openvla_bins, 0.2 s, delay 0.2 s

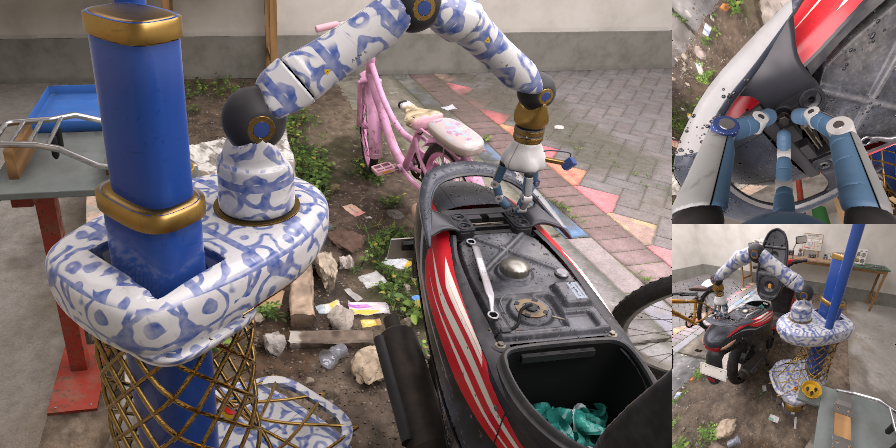R 384 -41 1425, -3 87 49, -81 26 -52, 21, tips 0 -18 147, 16 9 146, -16 9 146. Base. Camera 705, 3 -87 -49

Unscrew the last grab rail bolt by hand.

128 128 128 128 128 128 19 128 130 128 127 127 128 129 128 128 128 128 128
